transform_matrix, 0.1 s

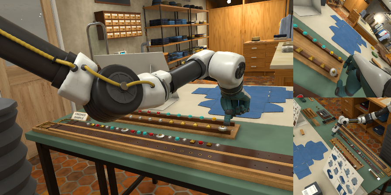R 579 -499 49, 0 0 -100, 100 1 0, 26, tips 16 18 108, 17 73 108, 6 44 75, -10 40 66, -22 39 60. Base. Camera -112 -644 343, 81 53 -27, 52 -85 -10
matrix: -0.010 1.000 -0.001 0.579 1.000 0.010 0.001 -0.499 0.001 -0.001 -1.000 0.049; gripper: 0.026; thumb: 0.016 0.018 0.108; index: 0.017 0.073 0.108; middle: 0.006 0.044 0.075; ring: -0.010 0.040 0.066; little: -0.022 0.039 0.060
base: 0.000 0.000 0.000

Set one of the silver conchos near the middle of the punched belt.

matrix: -0.009 1.000 -0.001 0.579 1.000 0.009 0.000 -0.500 0.000 -0.001 -1.000 0.048; gripper: 0.013; thumb: 0.016 0.026 0.105; index: 0.017 0.068 0.106; middle: 0.006 0.044 0.073; ring: -0.010 0.040 0.065; little: -0.021 0.039 0.059
